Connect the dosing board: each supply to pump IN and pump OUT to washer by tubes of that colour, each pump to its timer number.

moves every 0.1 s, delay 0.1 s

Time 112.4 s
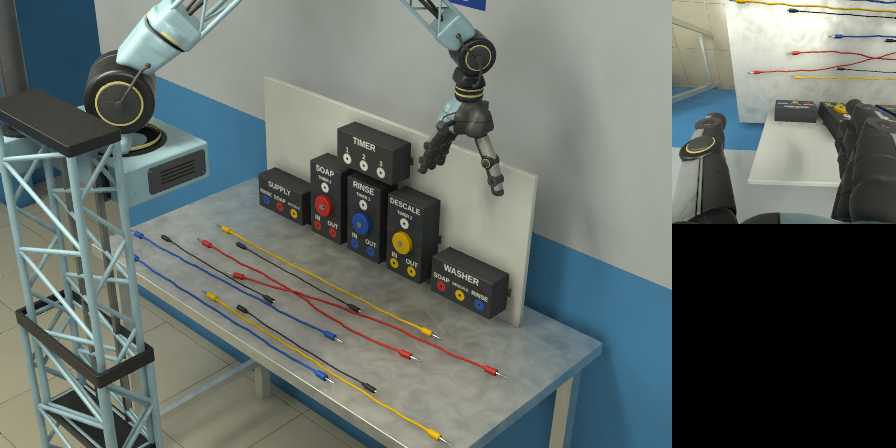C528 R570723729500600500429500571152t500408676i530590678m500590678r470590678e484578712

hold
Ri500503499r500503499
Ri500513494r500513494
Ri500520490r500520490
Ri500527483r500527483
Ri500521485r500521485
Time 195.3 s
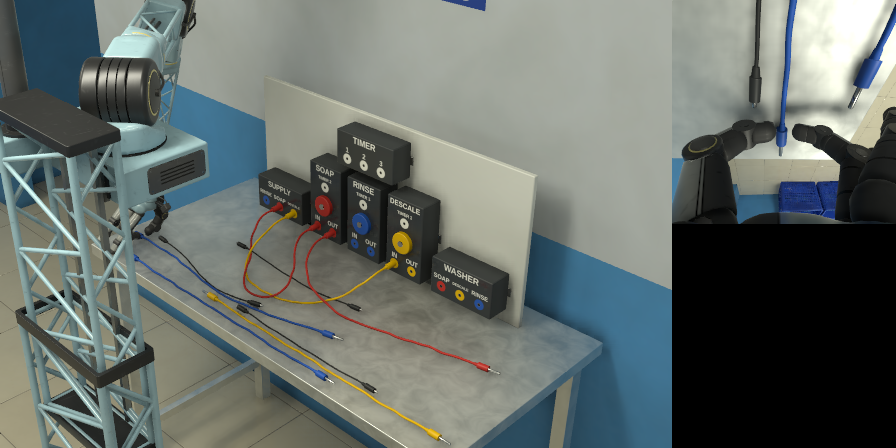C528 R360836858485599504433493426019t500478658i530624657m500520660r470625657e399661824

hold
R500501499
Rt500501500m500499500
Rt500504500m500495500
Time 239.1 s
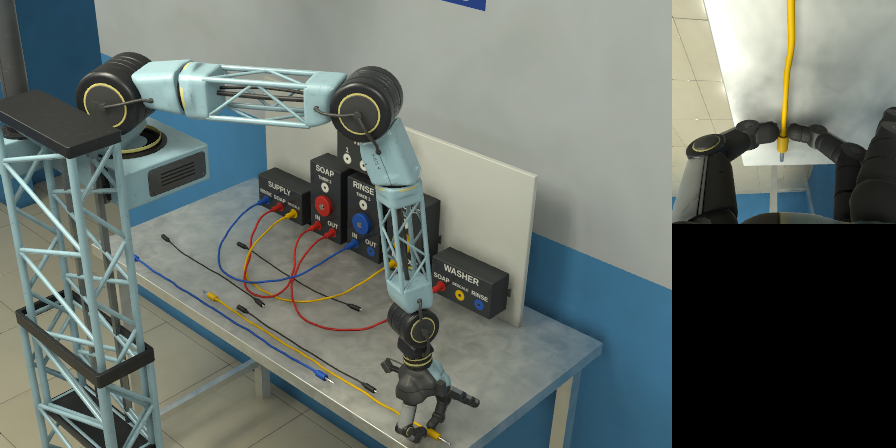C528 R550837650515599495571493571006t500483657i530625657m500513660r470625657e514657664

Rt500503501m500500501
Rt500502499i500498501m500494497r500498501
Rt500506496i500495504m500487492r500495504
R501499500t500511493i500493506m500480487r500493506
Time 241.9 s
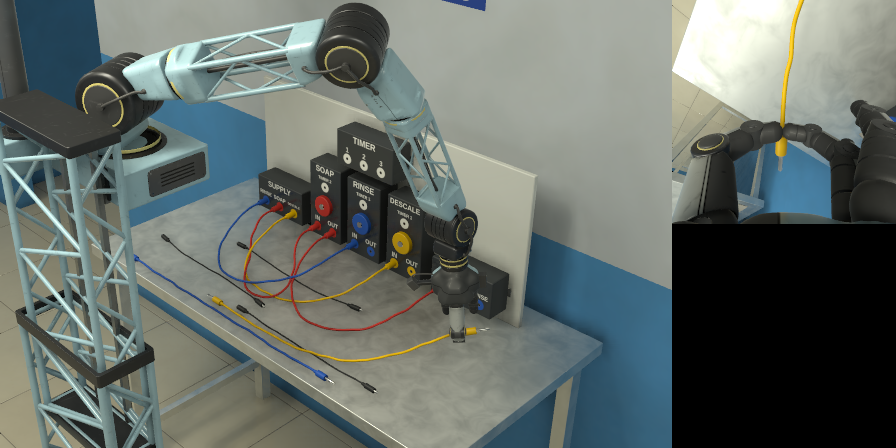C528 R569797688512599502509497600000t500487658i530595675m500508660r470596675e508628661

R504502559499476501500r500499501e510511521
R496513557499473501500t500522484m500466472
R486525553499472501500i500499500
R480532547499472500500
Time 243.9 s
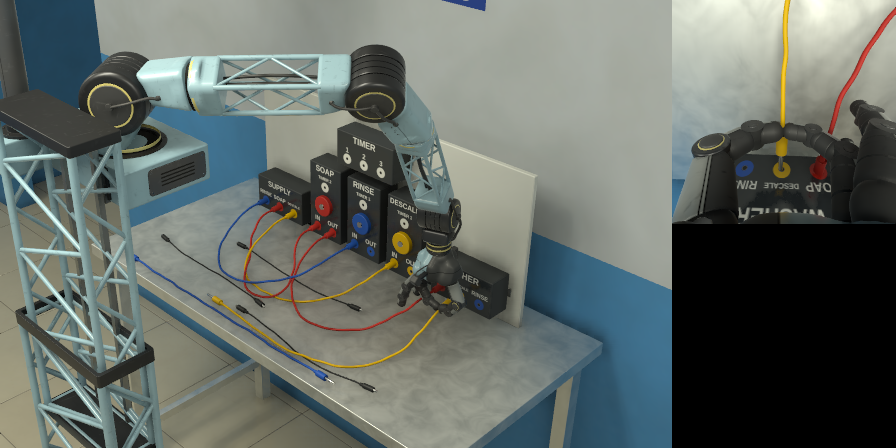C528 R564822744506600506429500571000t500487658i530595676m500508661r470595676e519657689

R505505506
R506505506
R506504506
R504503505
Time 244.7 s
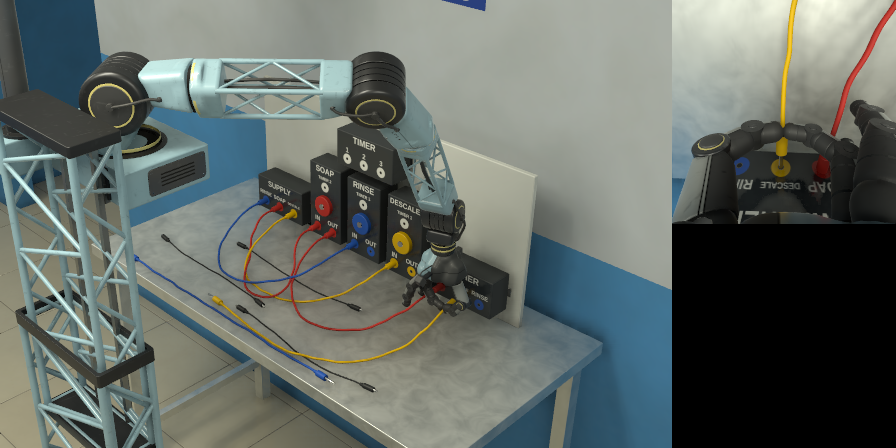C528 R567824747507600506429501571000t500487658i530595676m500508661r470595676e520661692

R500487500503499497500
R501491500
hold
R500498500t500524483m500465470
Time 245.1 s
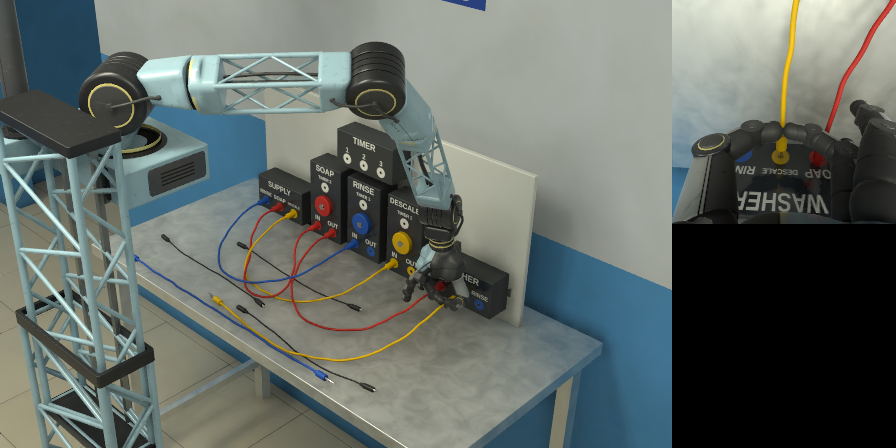C528 R567820747509599509428501570000t500486659i530595676m500509662r470595676e519656691

hold
R500498500501499499500
R503498503504498496500
R506498506507497493500
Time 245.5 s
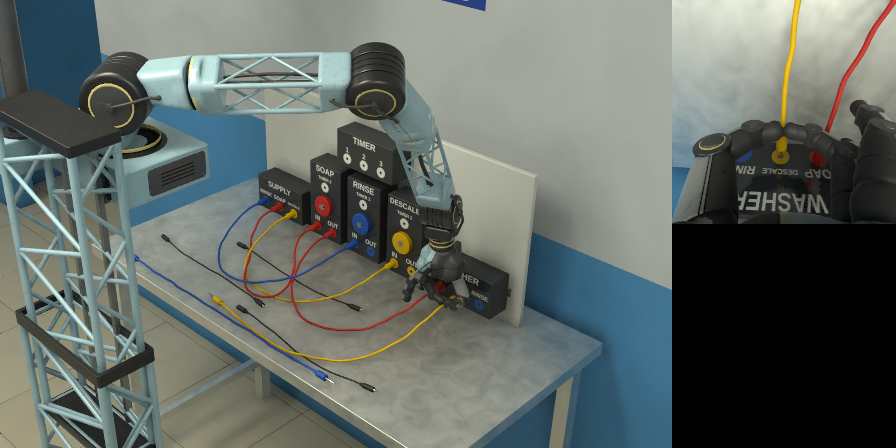C528 R567820747510599509428501569000t500487660i530595676m500509662r470595676e519656691

R509497508510496491500e499491501
R511496511511496490500e500491510
R509497510509496493500t500524482m500463469e500491516
R510496512506497495500e500494514
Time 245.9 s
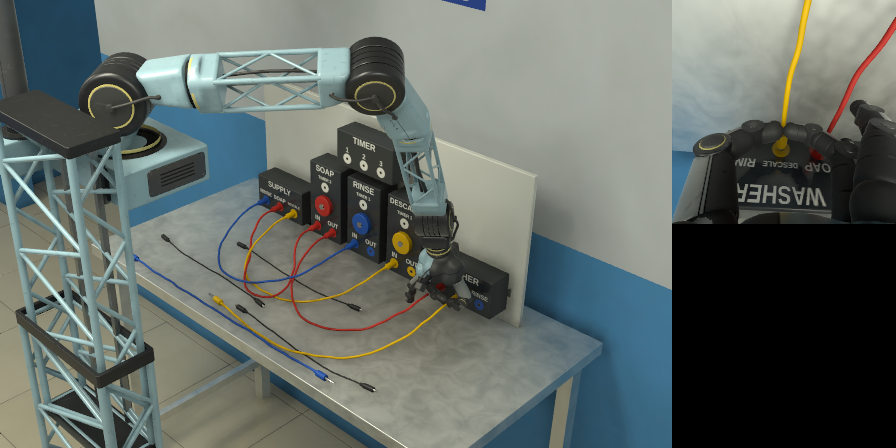C528 R569821749520595523424500565000t500487660i530595676m500509662r470595677e519653694

R513496514e500501502
R515495516e500505494
R515495518e500505495
Re500503499
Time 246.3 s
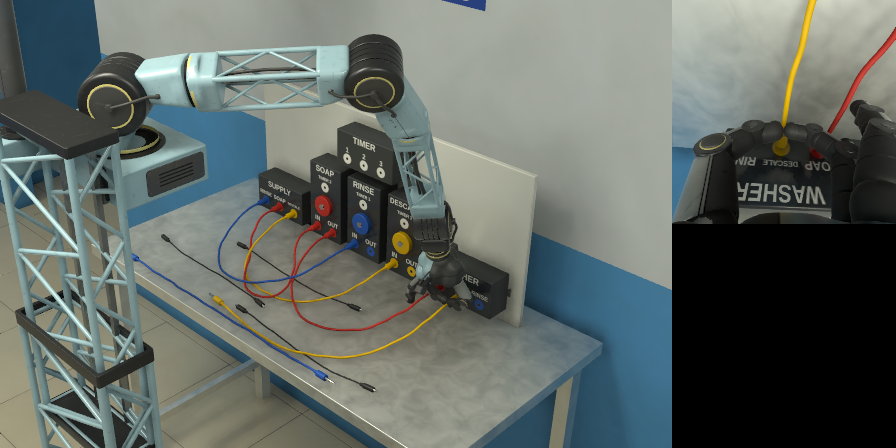C528 R571821750521595524424500565000t500487660i530595676m500510663r470595677e519654694

hold
R509495510
hold
hold
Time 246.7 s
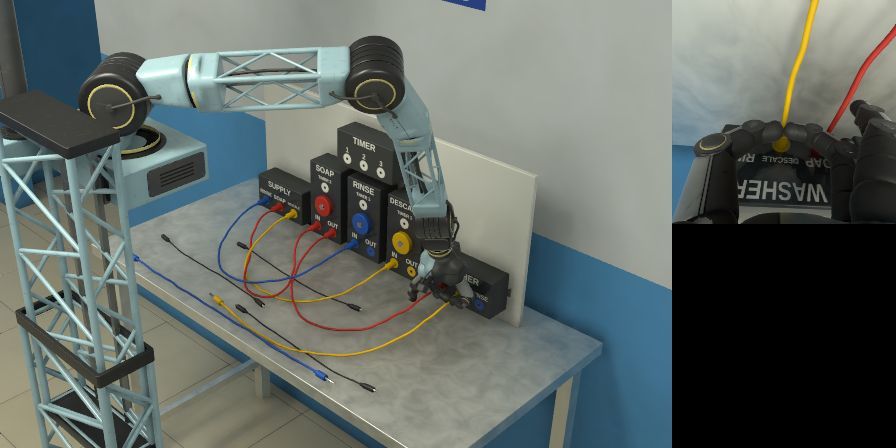C528 R571821751521595524424500565000t500487660i530595676m500510663r470595677e519654694

hold
R505496507t500521483i500503499m500466472r500502498
R502496504t500510490i500513493m500482485r500514492
R501497502t500496496i500522487m500503495r500520488
R501498502t500491499i500521487m500511498r500522486
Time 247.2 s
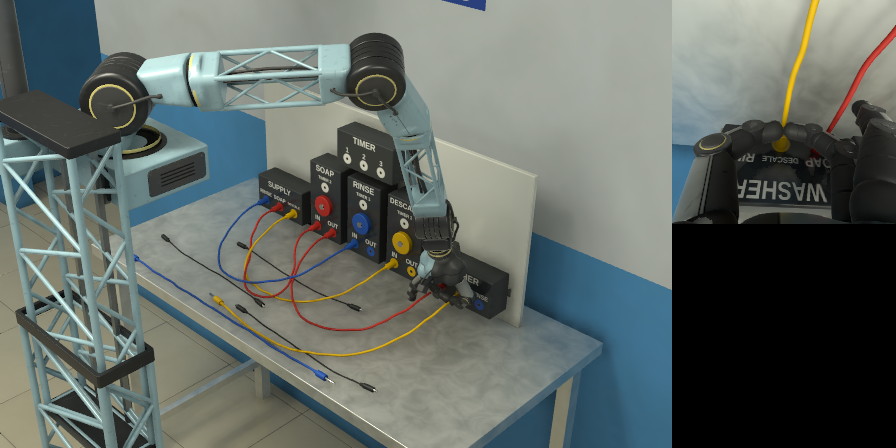C528 R571821751522594525424500565000t500486660i530603672m500509662r470603672e519652697

R502499500t500491499i500515489m500513499r500518487
R501500499t500491500i500510492m500509501
R498495497t500494500
R494488492t500499500m500500501
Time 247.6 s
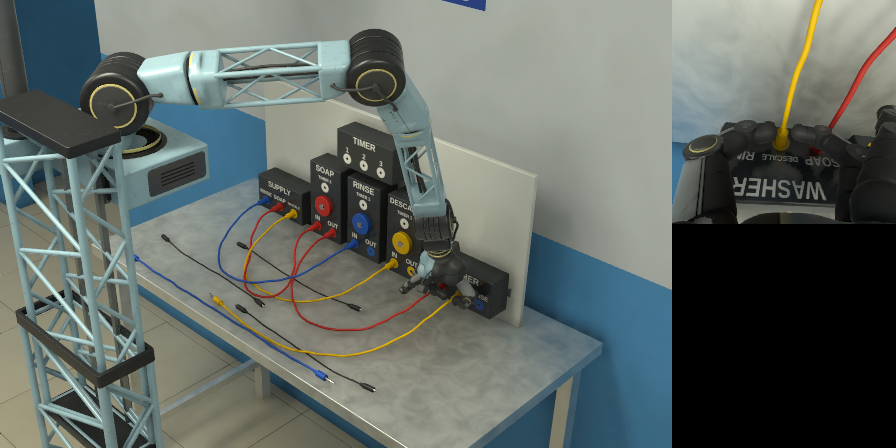C528 R571821751522594526423500564020t500477658i530623658m500520660r470624658e519650699

R489484488t500501500
R486484485
R488486487
R490489488
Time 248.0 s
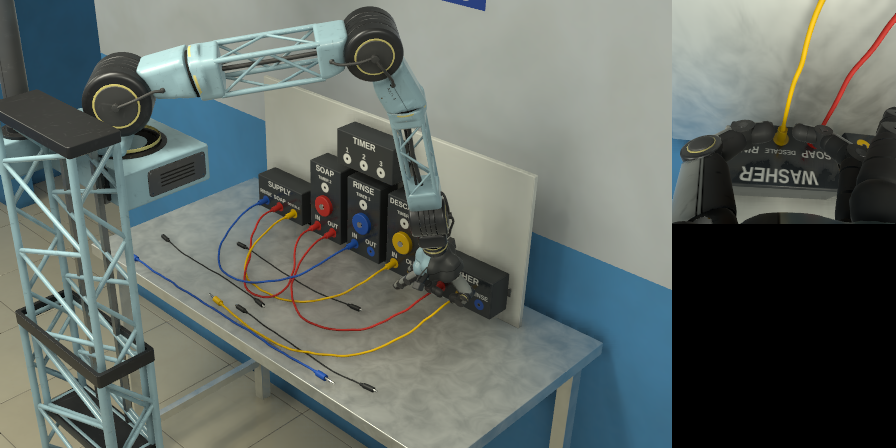C528 R568815746522594526423500564020t500477658i530625657m500520660r470624657e517641709

R494494491
hold
hold
hold
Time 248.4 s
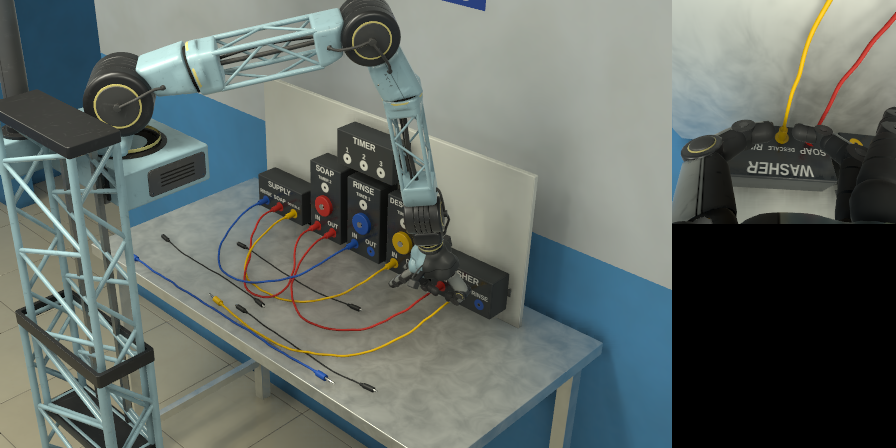C528 R565812743522594526423501564020t500477658i530625657m500520660r470624657e516637712

hold
R499499500500496500500
R499498501500493500500e502502478
R501497500500490500500
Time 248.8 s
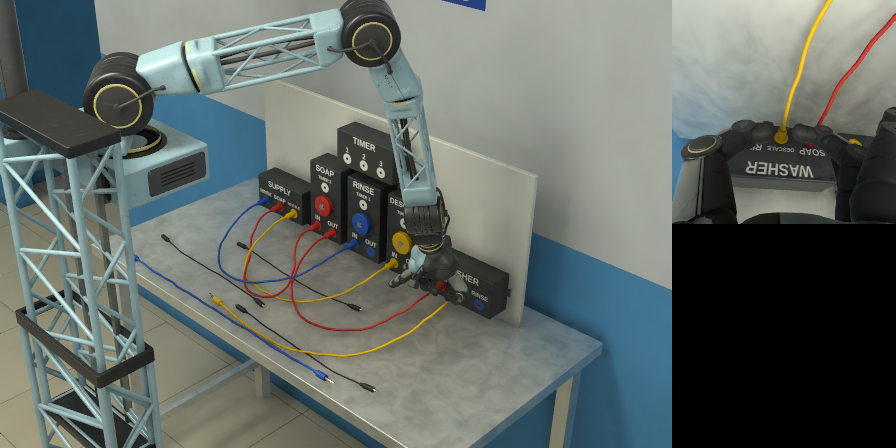C528 R565812743521594526421501561020t500477658i530625657m500520660r470625657e516637707

R501496499500486500500
R500496500500482500500
R488496504500484500500
R470498506500489501500
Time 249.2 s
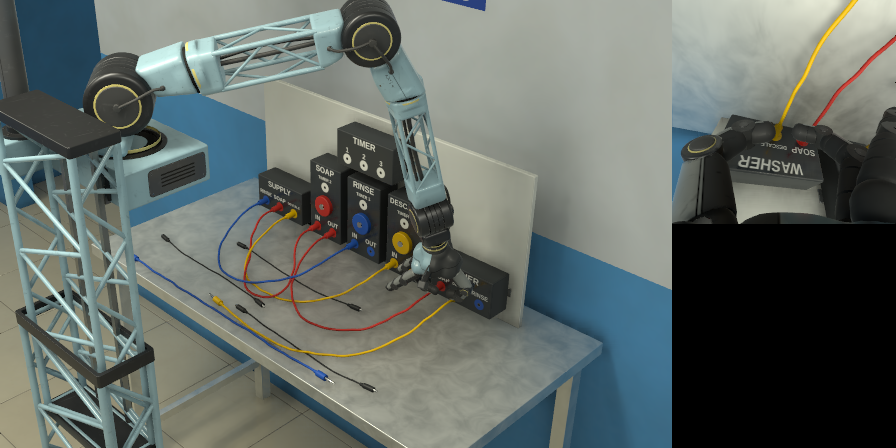C528 R565810743516594530411501546020t500477658i530625657m500520660r470625657e516637711

R464499506500494501500
R471500506500498500500e501497471
R478501505500501500500e501500479
R479502505500501501500e499496507
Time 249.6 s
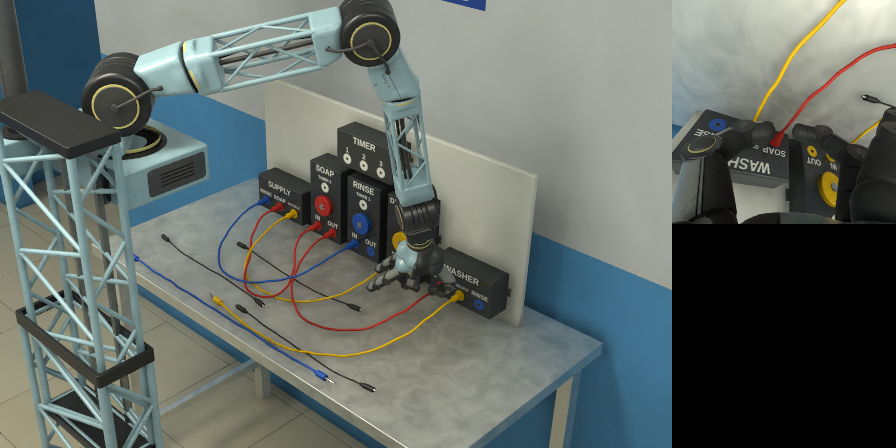C528 R552810746513594531407501537020t500477658i530625657m500520660r470625657e516634702

R478501505500501501500e497494530
R479501506e495492538
R478501505499502500500e494494538
R471501506499502500500e491493546
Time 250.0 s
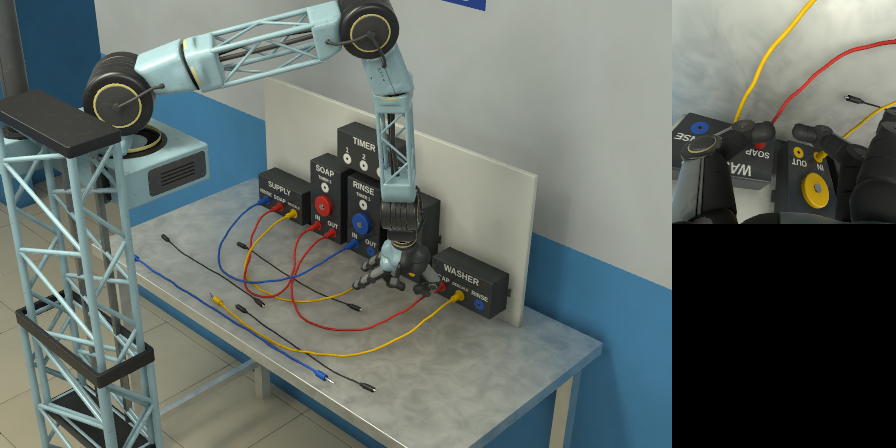C528 R544810748513594531407500538020t500477658i530625657m500520660r470625657e515632712

R461501508499502501500e488495553
R454501511499502501500e485497557
R447502512e483500557
R441502512e480503558
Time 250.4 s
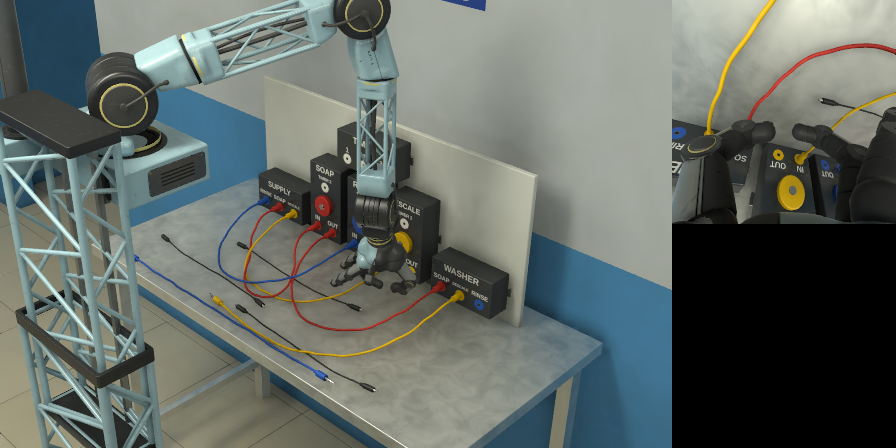C528 R526811751513595529409500541020t500477658i530625657m500520660r470625657e508630739

R438502513498498501500e478505556
R437502514497495501500e476506554
R437502514497492501500e475509550
R437502514497488501500e473509548
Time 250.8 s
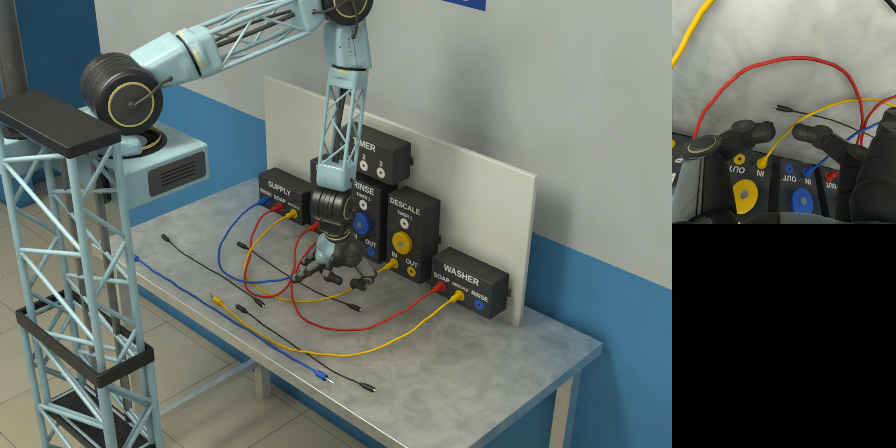C528 R503812756512595528408500538020t500477658i530625657m500520660r470625657e501632757

R438501514497485501500
R438501514496481501500
R438501514496477502500
R438500515495474502500
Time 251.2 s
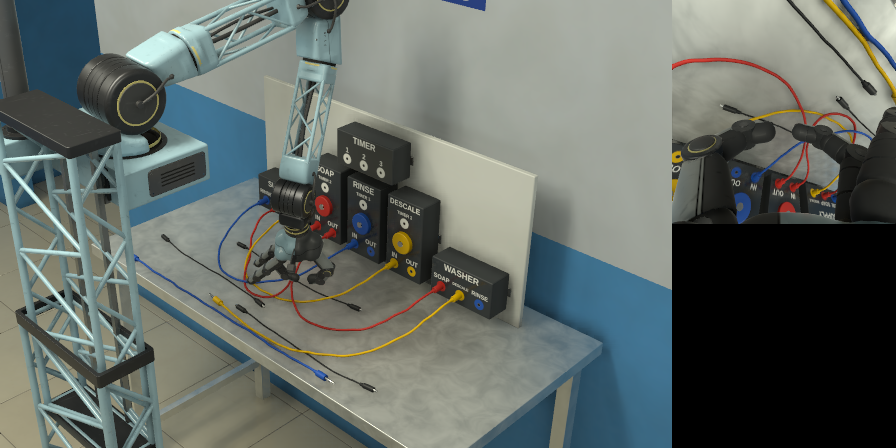C528 R473812762504597525401500513020t500477658i530625657m500520660r470625657e483637783

R440500514495473502500
R441500514495473502500e447503544
R442501514495473502500e450502536
R444501513496473501500e461498526
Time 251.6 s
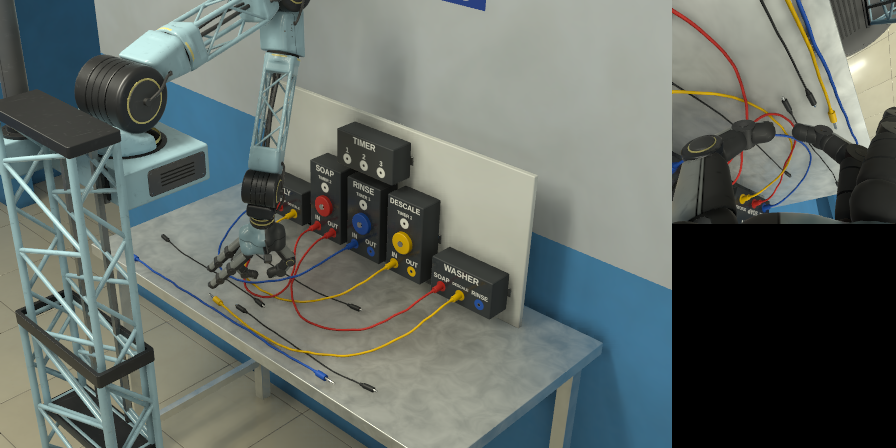C528 R448812768493598517403498474020t500477658i530625657m500520660r470625657e460638802

R446502512496475501500e461499523
R451504511496477502500e454502525
R467513508497485502500e464513520
R486521504499494501500e486522511
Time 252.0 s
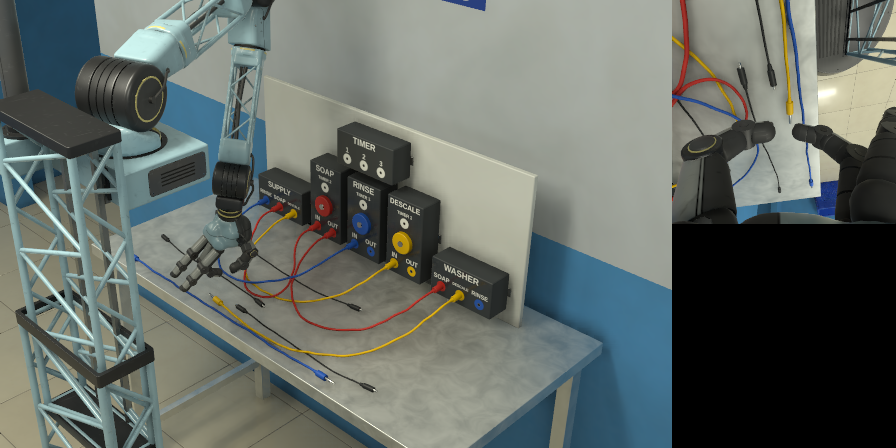C528 R426814773487599508419494442020t500477658i530625657m500520660r470625657e443640812

R498517500e499519504
R501507499500500500500e502507501
Re501500500
hold
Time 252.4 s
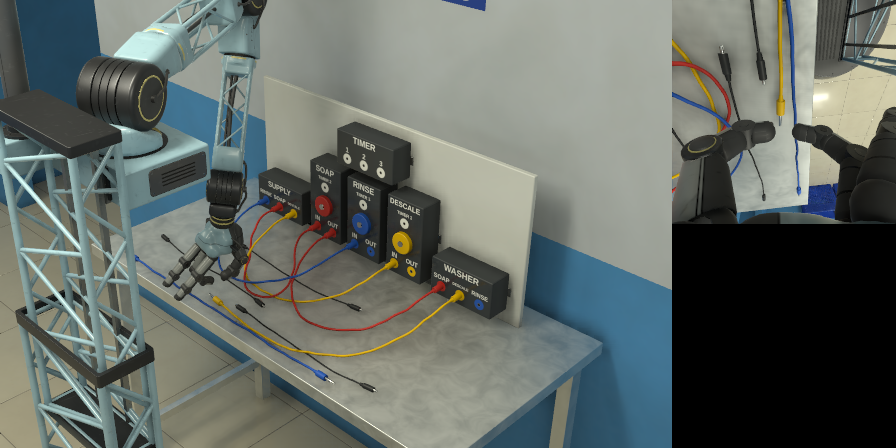C528 R424820773487599507420493440020t500477658i530625657m500520660r470625657e442645813

hold
hold
hold
hold
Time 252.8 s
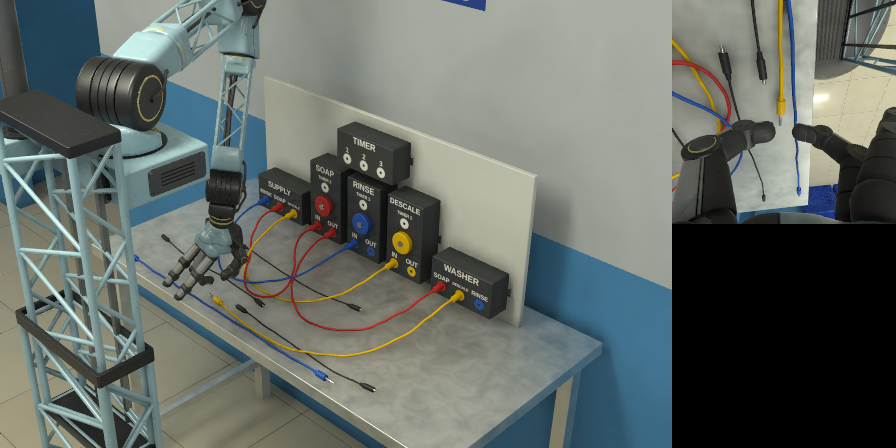C528 R424820773487599507420493440020t500477658i530625657m500520660r470625657e442645813

R502509498
R505519495500499501500
R506526493
R506527493
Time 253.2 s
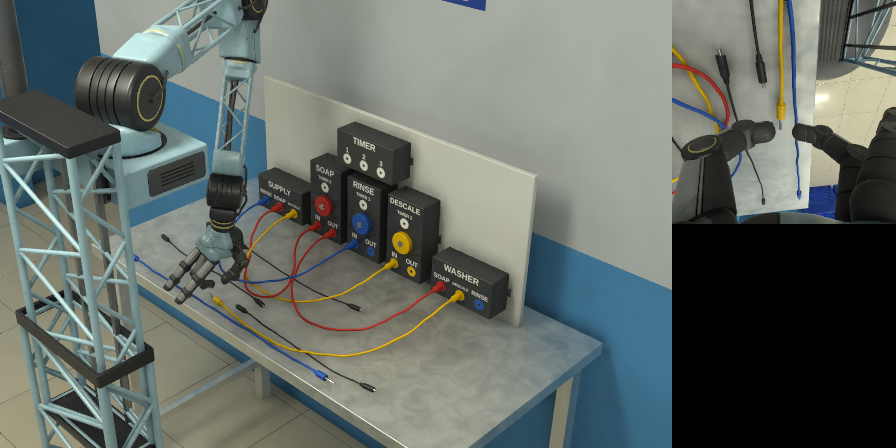C528 R425825772486599507420493440020t500477658i530625657m500520660r470625657e445652813

R504524494
R502518497
R501515499
R500513500
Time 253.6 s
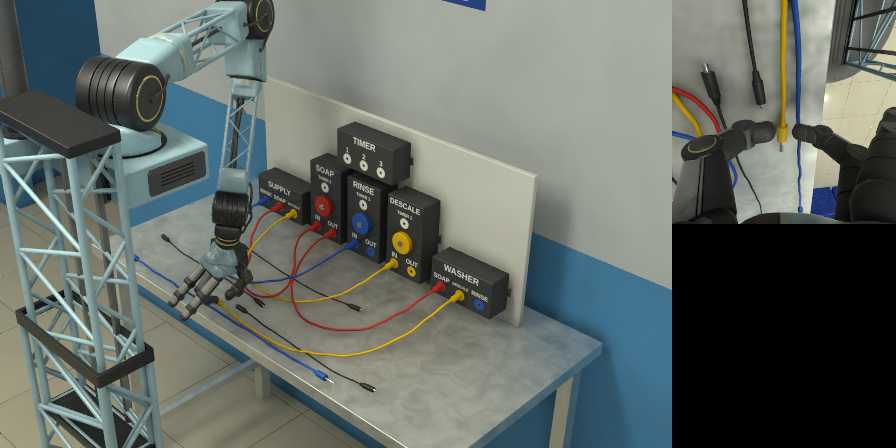C528 R427834770486599507421493440020t500477658i530625657m500520660r470625657e446662813

R499508500
hold
hold
Rt500503500m500497500
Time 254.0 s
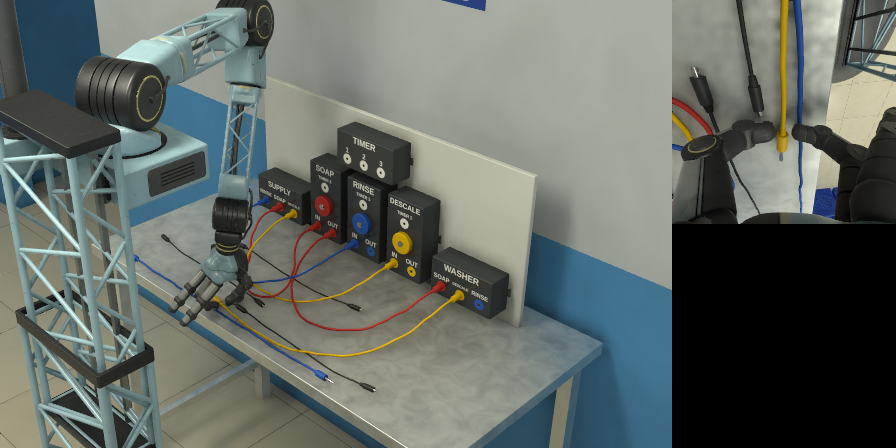C528 R427837770486599506421493440019t500477658i530625657m500520659r470625657e445664813

Rt500505500m500496500
hold
R501501500t500504500m500496501
Rt500504500m500496501
